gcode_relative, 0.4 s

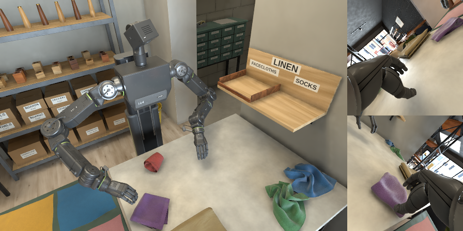R 491 -304 91, 23 25 -94, 64 69 34, 49, tips 13 8 105, 17 70 105, 3 70 105, -10 71 102, -23 73 92. L 441 101 76, 37 -18 -91, -82 40 -41, 47, tips 13 -9 104, 18 -69 105, 3 -69 105, -11 -70 102, -23 -72 91. Base. Camera 1081 -342 907, -73 36 -58, 49 87 -8

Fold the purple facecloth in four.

T1 G91 G1 X0.1 Y-0.3 Z-0.2
T2 G91 G1 X19.9 Y-65.0 Z-4.1 A-1.1 B-2.0 C-6.2 S48.7
T2 M100 (little) -0.1 -1.0 0.0
